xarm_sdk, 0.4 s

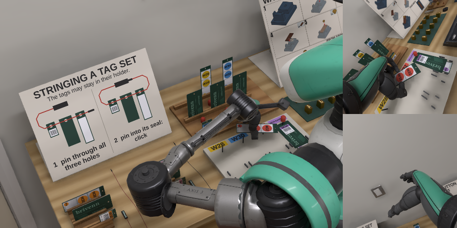R 457 -237 1324, 80 49 -34, 59 -75 31, 96, tips 15 -12 123, 21 106 124, 4 106 125, -13 107 122, -28 104 102. L 360 -116 905, -11 -8 -99, -62 79 0, 19, tips 17 -23 107, 17 -69 108, 6 -45 65, -10 -42 58, -22 -41 52. Camera -266 766 1995, 54 -49 -69, -71 -70 -7
right.set_servo_cartesian([457.2, -236.6, 1324.2, 137.6, -62.4, 77.2])
right.set_gripper_position(850)
right.move_thumb(14.9, -12.0, 123.1)
right.move_index(21.1, 105.6, 124.2)
right.move_middle(3.9, 106.3, 125.3)
right.move_ring(-12.5, 106.7, 121.6)
right.move_little(-28.1, 104.4, 102.2)
left.set_servo_cartesian([360.0, -115.9, 905.5, 179.7, -7.8, -141.8])
left.set_gripper_position(169)
left.move_thumb(16.9, -22.8, 107.0)
left.move_index(17.4, -68.8, 107.8)
left.move_middle(6.2, -45.0, 64.8)
left.move_ring(-9.9, -41.7, 57.8)
left.move_little(-21.6, -40.8, 52.2)

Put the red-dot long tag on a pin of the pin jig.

right.set_servo_cartesian([457.2, -236.6, 1324.1, 137.5, -62.4, 77.2])
left.set_servo_cartesian([357.0, -100.4, 905.0, 179.5, -7.4, -129.6])
left.set_gripper_position(35)
left.move_thumb(16.6, -24.8, 105.9)
left.move_index(18.0, -64.5, 106.3)
left.move_middle(6.2, -45.1, 64.8)
left.move_ring(-10.4, -41.3, 58.4)
left.move_little(-21.2, -40.9, 52.1)
